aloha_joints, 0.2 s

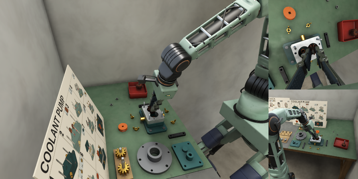R joints -17 16 -16 108 -23 56 15, 486 -85 89, 6 -39 -92, -2 -92 39, 16. Torso joints 243. Base. Camera 687 426 522, -19 -82 -54, -97 23 -2
[-0.302, 0.273, -0.284, 1.878, -0.402, 0.986, 0.262, 0.12, 0.243, 0.000, 0.000, 0.000]

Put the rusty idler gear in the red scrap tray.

[-0.302, 0.272, -0.283, 1.878, -0.402, 0.986, 0.262, 0.01, 0.243, 0.000, 0.000, 0.000]
